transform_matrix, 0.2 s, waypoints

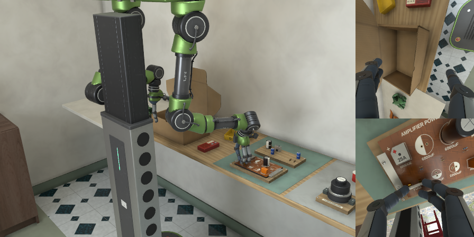R 352 -259 865, 0 -2 -100, -28 -96 2, 21, tips 0 -20 145, 12 23 147, -12 14 144. L 263 229 1023, 50 3 -87, -87 -4 -50, 126, tips 0 75 145, 12 -74 147, -12 -74 147. Base. Camera -881 -1315 1721, 58 73 -36, 77 -64 -5
right matrix: 0.959 -0.284 -0.003 0.352 -0.284 -0.959 -0.018 -0.259 0.002 0.018 -1.000 0.865; gripper: 0.021; thumb: 0.000 -0.020 0.145; index: 0.012 0.023 0.147; middle: -0.012 0.014 0.144
left matrix: 0.048 -0.867 0.495 0.263 -0.999 -0.041 0.025 0.229 -0.001 -0.496 -0.868 1.023; gripper: 0.126; thumb: 0.000 0.075 0.145; index: 0.012 -0.074 0.147; middle: -0.012 -0.074 0.147
base: 0.000 0.000 0.000

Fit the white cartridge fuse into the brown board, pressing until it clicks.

right matrix: 0.960 -0.279 -0.005 0.353 -0.279 -0.960 -0.014 -0.259 -0.001 0.015 -1.000 0.862; gripper: 0.023; thumb: 0.000 -0.021 0.145; index: 0.012 0.025 0.147; middle: -0.012 0.015 0.145
left matrix: 0.048 -0.866 0.497 0.264 -0.999 -0.039 0.029 0.229 -0.005 -0.498 -0.867 1.023
base: 0.001 0.000 0.001
